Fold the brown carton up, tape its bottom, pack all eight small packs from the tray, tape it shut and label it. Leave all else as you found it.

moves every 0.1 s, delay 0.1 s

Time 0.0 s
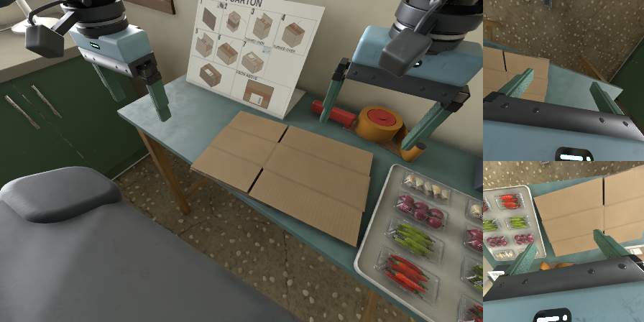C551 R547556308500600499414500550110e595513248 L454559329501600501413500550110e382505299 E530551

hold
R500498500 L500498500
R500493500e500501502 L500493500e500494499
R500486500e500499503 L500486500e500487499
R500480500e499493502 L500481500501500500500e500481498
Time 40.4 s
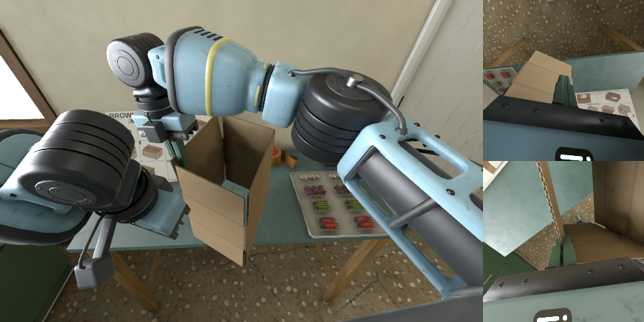C540 R467577336513599496594487468003e531533311 L467585300507597523405499532000e396570287 E491540

B542524472
B532518478
B519510487
hold
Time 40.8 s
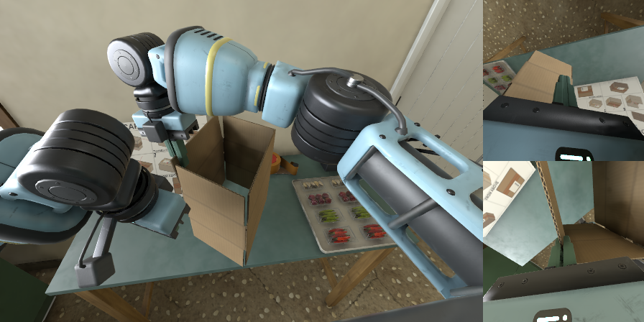C541 R467578335513599495594486468003e531533310 L467585300508597523405500532000e397570287 E491540

hold
hold
hold
hold
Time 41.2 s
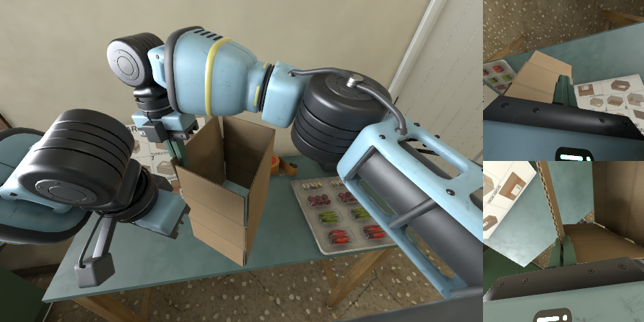C540 R467577336513599496594487469003e530533311 L467585300508597523405500532000e396570286 E491540

hold
hold
hold
R500517500 L522508500502500499500e510490508
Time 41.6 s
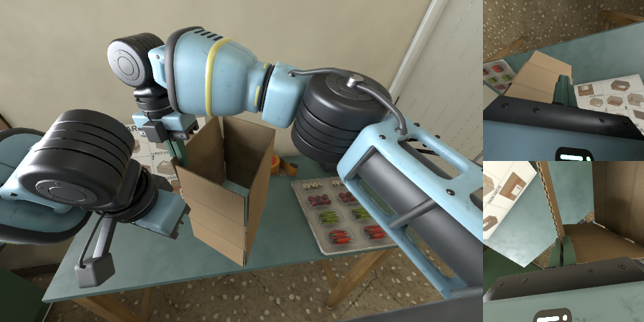C540 R467578335513599495594486468003e531533310 L467585300508597523405500532000e397570285 E491540

R500534501 L542517502504500498500e521479517
R501539501 L550520504505500498500e528474520
R501534501 L549518504505500498500e531475518
R500524499 L540513508504500498500e529484513
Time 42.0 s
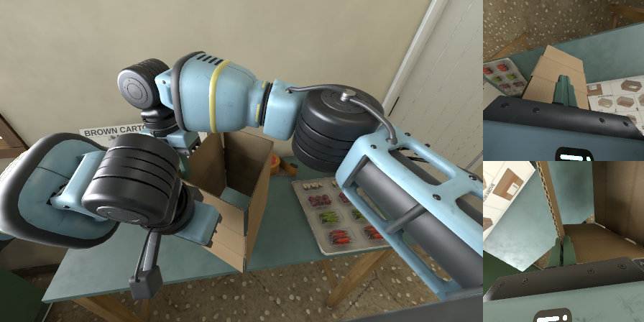C540 R467589335513599495594486469003e532539311 L482591301509596528405500532000e404563291 E491540

R500516499 L529509513503500498500
R500508500 L518504519
L511501522
L507499520
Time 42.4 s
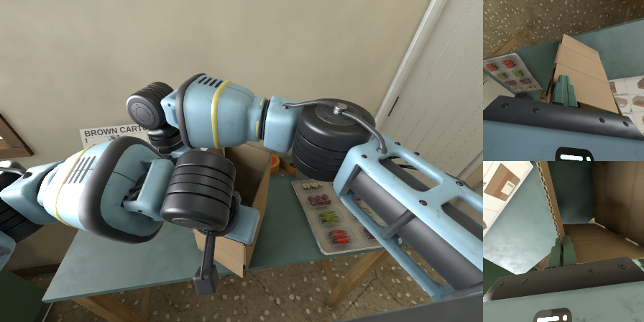C540 R467597335513599496594486468003e533543312 L495596307510594532405500532000e415559296 E491540

L506499516
L506499514
L504500512
L500500500
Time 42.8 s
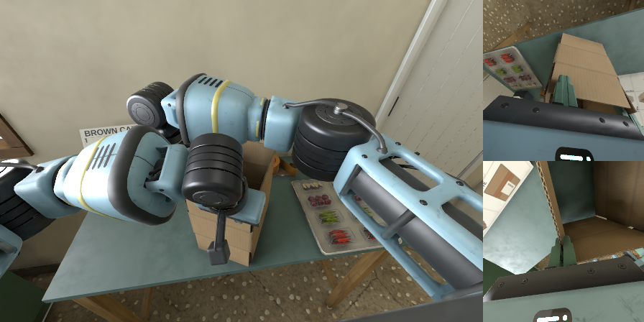C540 R467597335513599496594486469003e533543312 L498595314511594532405500532000e417559296 E491540

R500500500500500500527 L496500488
L496500488
hold
hold
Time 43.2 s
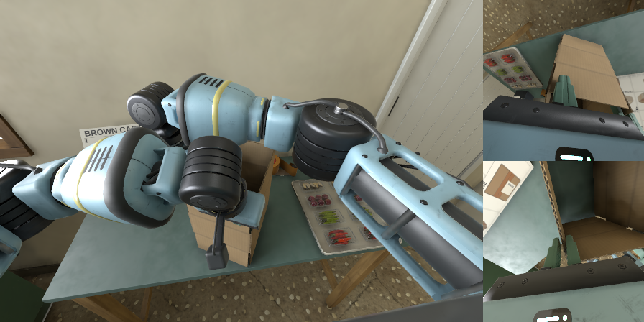C540 R467597336513599496594486469020e533543312 L497595312511594532405500532000e416559296 E491540

R500499500
R500488500
R499476499
R500471499
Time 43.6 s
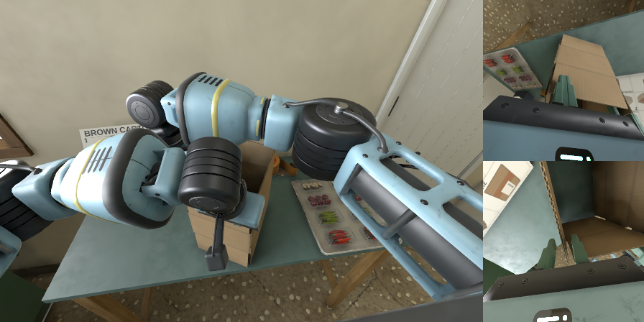C540 R467595335513599496594486469030e533542312 L497595312511594532405500532000e416560296 E491540

R501472500499501500470 L499500500
R504468504500504500500 L496501500499500501500
R508467509501508500500 L493501499498500501500
R515479516503515501500e512486502 L492500499497500501500
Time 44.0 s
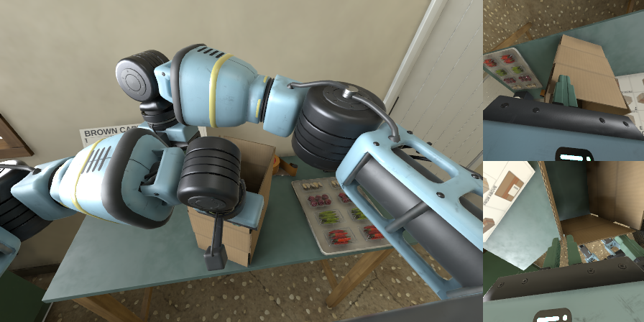C540 R467582336513599496593486466007e532536311 L496596312510594532405500532000e416559296 E491540

R522495523504521501500e520494506 L492500499496500501500
R525503527504524501500e522500506 L493500500496500501500
R525504527505524502500 L493500500497500501500
R525503526505524502500 L492500499497500501500
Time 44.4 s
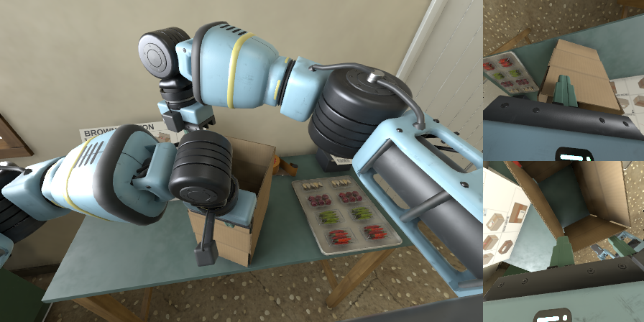C540 R476577345510599497580490440000e539533313 L493595311509596527405500532000e413560295 E491540

R525504526504525501500 L492500498497500501500
R525503526504525501500 L495500500
R525503526505524501500 L498500500
R525504526505524501500
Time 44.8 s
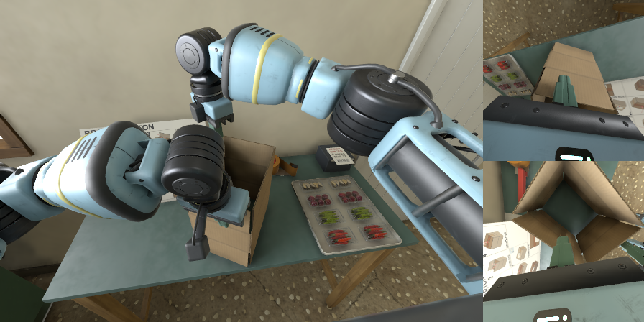C540 R487578357508600501552497415000e547534315 L490595311508597523405500532000e411560294 E491540

R525504526505524501500e512499502
R525503526504524502500
R525502527505524502500
R526503527505524501500
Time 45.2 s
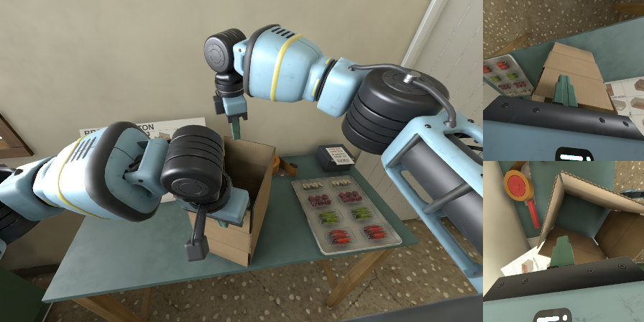C540 R498580368507600505518504402000e553534316 L490595311508597523405500532000e411560294 E491540

R525503526505524501500
R525503526504524501500
R524503524504523501500
R514502515503514501500
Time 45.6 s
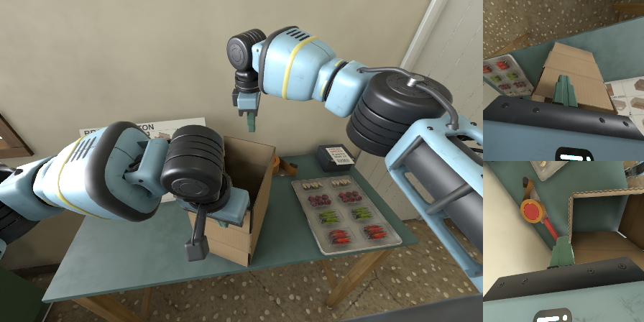C540 R509581380508599509480510402000e554536316 L490595311508597523405500532000e411560294 E491540

hold
R500500500
hold
R500502499
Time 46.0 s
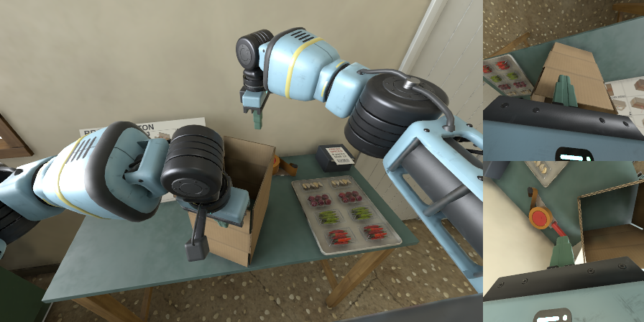C540 R513582384508599510468513406000e554536317 L490595311508597523405500532000e411560294 E491540

R499512497500501500500 L498500500
R497522495 L496500500500501501500
R496527493500501500500e509509502 L496500501
R496524492 L498500503500501500500
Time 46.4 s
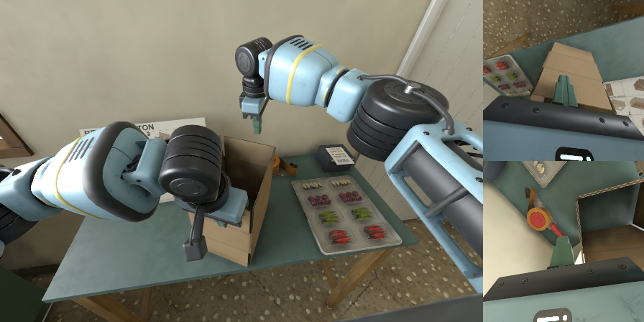C540 R513585383509599510468513406000e556539317 L489595311508597523405500532000e410560294 E491540

R496518489 L500500507
R495512486 L503501511
R494506484 L505501514502500499500
R494503483 L507503516504500498500
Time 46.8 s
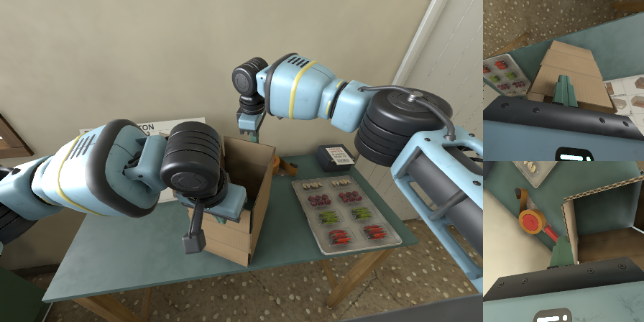C540 R511595378509599511467513407000e561542318 L489596313508597523406500533000e410560294 E491540

R493504483 L507507518506500498500
R493507483 L506510518506500498500
R494512483 L505512515505500498500
R495514484 L505514513506500498500
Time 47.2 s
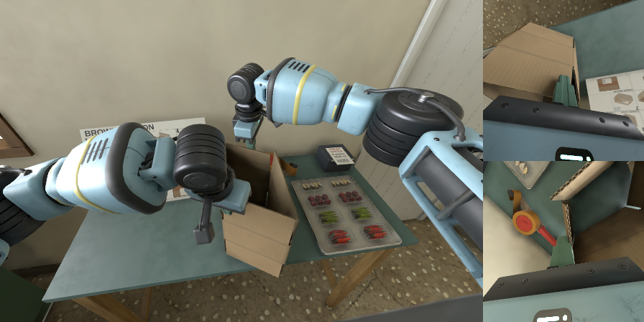C540 R508597371509599511467514407000e565542318 L491598321510595530406500533000e411561295 E491540

R495519485 L503517512506500498500e497507498
R496523486 L501520510505500498500
R497527487 L499518509504499498500
R498526489 L499514506504499499500
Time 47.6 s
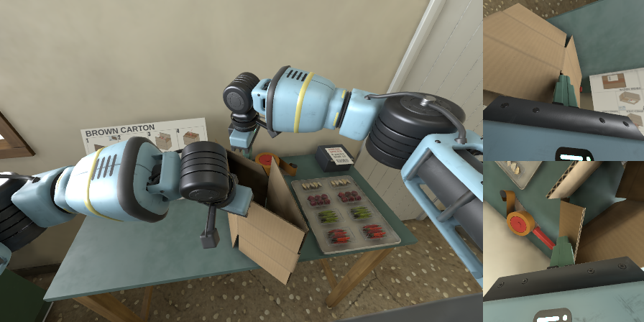C540 R505600366508599513466515407000e566544319 L493604325514592537406500534000e411564295 E491540

R498529490 L499510505
R498533489e498512501 L499508503502500500500
R499534489 L499508503
R499502503500500500510 L499501503500500500500
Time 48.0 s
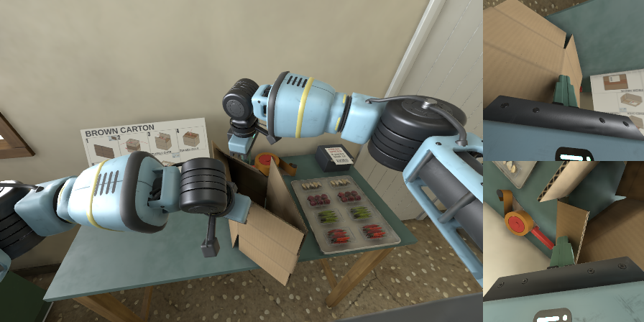C540 R504602365507599516465517408000e567544319 L493609326514590541406500534000e409567294 E491540

R500501503500500500505
hold
hold
hold
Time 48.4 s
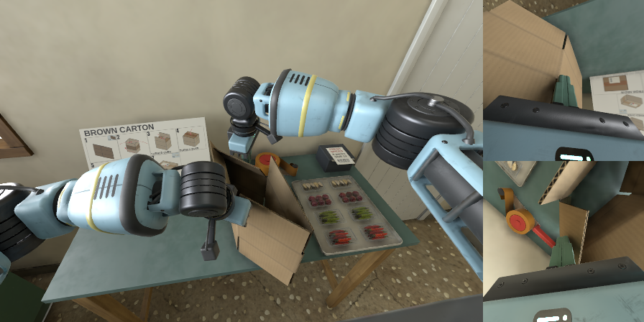C540 R504600364506598517464518408000e569543317 L493609325514590540406500534000e410568292 E491540

hold
L500498501
hold
R500503499 L499497499
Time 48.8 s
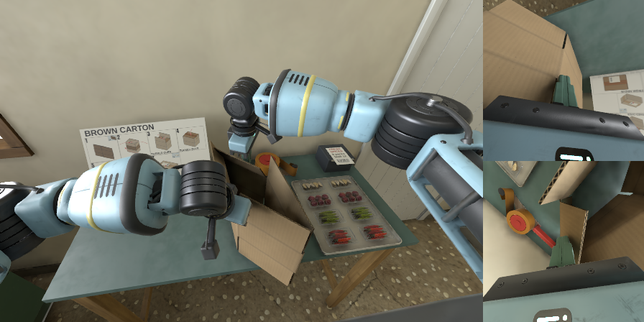C540 R504601365506598517465518408000e568543318 L493609325514590541406500534000e410567293 E491540

R502497503 L495494494
R505491507 L491490490
R505485508 L489485490
R505476508 L489479490
